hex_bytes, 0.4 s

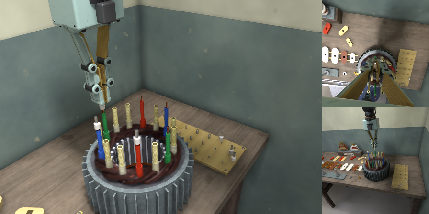R -142 304 559, 0 100 0, 61 0 79, 5. Camera 565, -1 52 85, 100 1 0

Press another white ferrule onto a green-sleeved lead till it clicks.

7F77FC8E0800800800FFF
